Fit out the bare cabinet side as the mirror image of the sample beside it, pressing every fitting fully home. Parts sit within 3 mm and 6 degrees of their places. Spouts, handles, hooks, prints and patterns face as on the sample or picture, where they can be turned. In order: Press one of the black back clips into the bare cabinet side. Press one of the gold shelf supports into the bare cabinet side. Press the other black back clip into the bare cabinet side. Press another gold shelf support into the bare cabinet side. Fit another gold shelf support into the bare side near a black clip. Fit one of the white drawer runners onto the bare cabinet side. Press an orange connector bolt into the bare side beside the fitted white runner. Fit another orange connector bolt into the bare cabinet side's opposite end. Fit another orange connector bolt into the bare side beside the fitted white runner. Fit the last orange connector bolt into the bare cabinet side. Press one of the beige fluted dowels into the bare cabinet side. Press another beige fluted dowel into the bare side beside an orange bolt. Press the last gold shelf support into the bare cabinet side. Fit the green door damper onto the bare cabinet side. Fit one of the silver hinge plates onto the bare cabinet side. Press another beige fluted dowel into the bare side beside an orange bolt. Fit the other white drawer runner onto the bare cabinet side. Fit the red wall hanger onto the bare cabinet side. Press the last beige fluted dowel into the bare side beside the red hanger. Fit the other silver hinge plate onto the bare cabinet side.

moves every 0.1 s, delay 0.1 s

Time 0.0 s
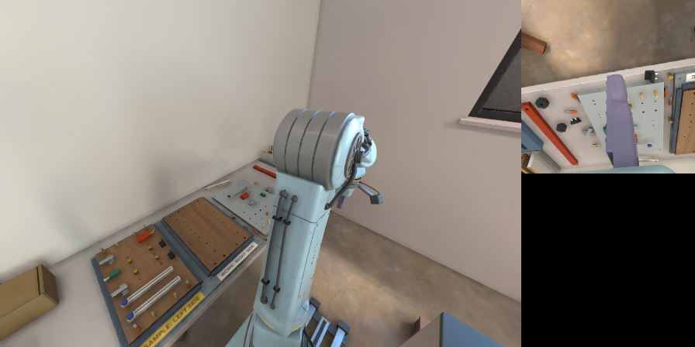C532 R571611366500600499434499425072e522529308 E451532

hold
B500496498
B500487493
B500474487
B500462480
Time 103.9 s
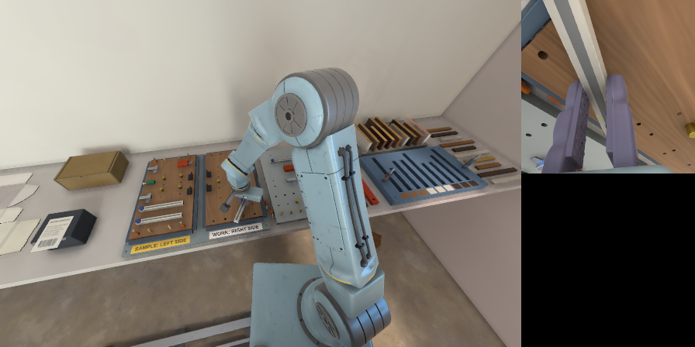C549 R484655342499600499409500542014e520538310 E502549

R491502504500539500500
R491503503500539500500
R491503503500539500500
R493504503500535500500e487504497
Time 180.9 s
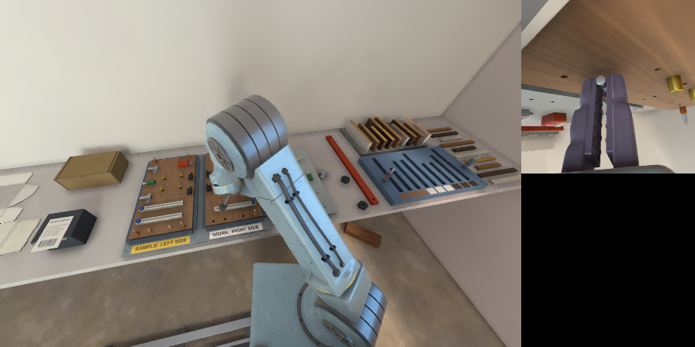C549 R484659361519589542406504534005e502543306 E502549

R495486492483497496500
R492488487480496496500
R487490482476494497500
R485490478472493498500
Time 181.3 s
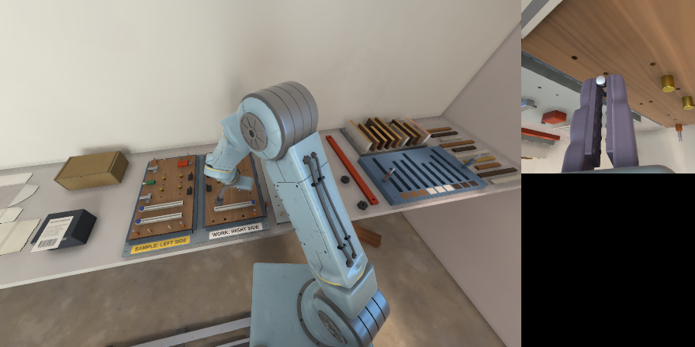C549 R480653356522596518405517526005e512543313 E502549

R481493474467492499500
R477495470463492500500
R476498469462492502500
R476499468462492504500e497538535
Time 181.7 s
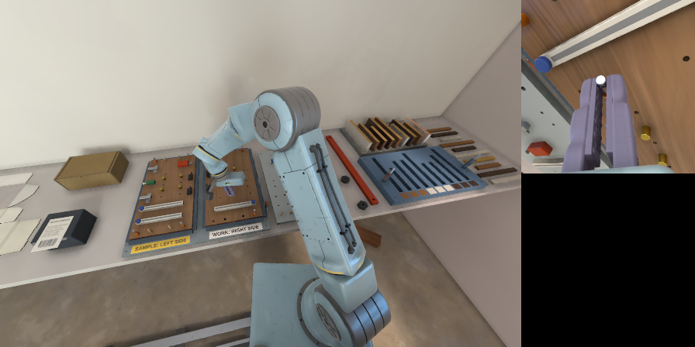C549 R472650344524593472403526504005e513552325 E502549

R475502468462493506500e496543536
R475505469462495508500e494548534
R479509474467496508500e494548530
R484511479471497508500
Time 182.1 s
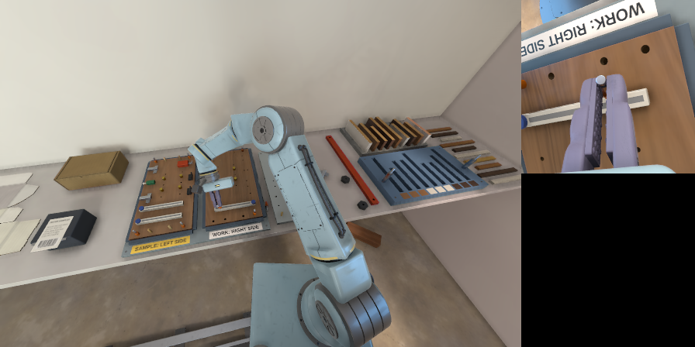C549 R461650331520567428402512484005e511571339 E502549

R491510488481499506500
R496508495491500503500
R499505498
hold
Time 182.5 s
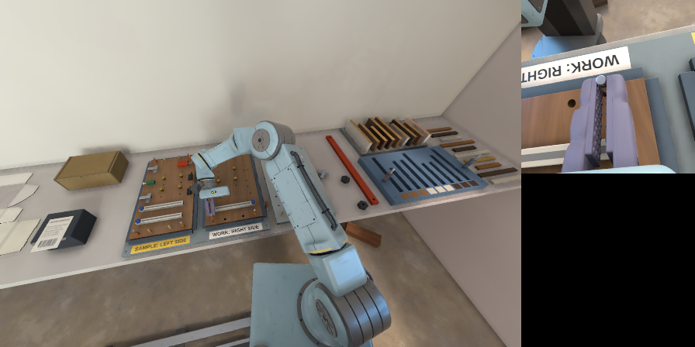C549 R457654326517549414402500481005e510581344 E502549

hold
R500500500
hold
R500502500
R500504500499500500500
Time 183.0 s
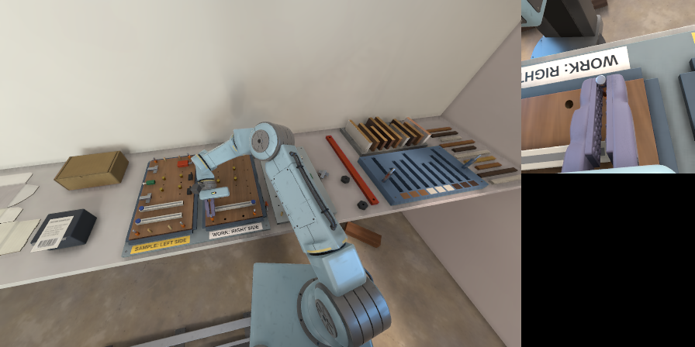C549 R458654326517549415402500481005e510581344 E502549

R499504500
R499503500
R500503500
R501504500
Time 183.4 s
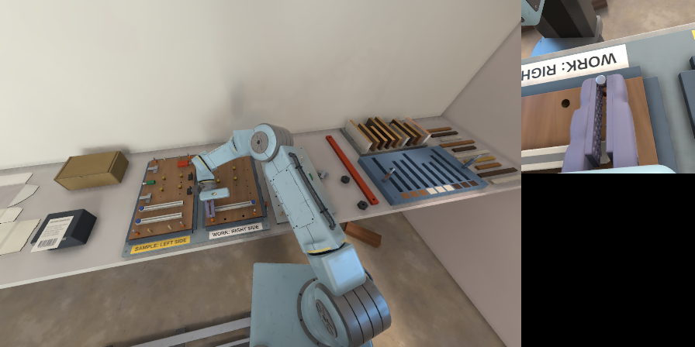C549 R457656326517548414402500481005e510583345 E502549

R500504500
R500505500501500500500
R500507500
R501508500
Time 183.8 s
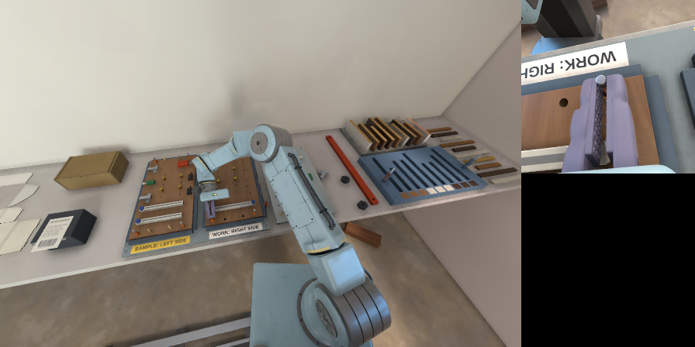C549 R457658326517548414402500481005e509584345 E502549

hold
hold
R500507501
R500508501
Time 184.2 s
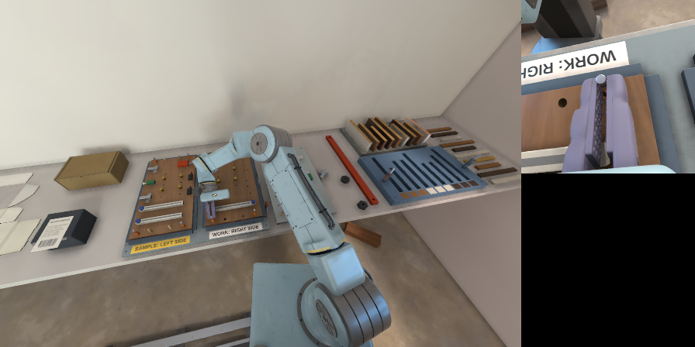C549 R457658326517548414402500481005e509584345 E502549

R501511501
R502515501503499500500
R502515501504499500500
R502517500
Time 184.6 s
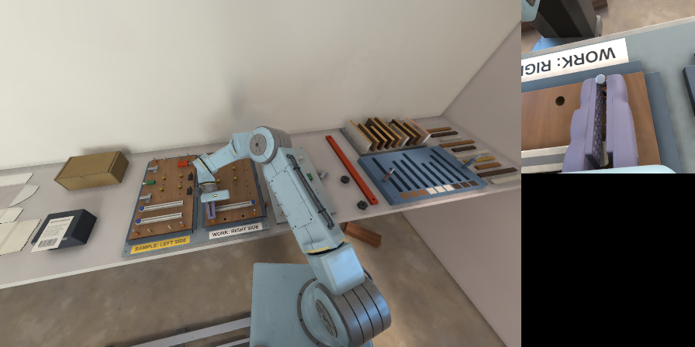C549 R457659327517548414402501481005e508585346 E502549

R502517500
R502517500
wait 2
R501509500502500500500
R500502500501500500500
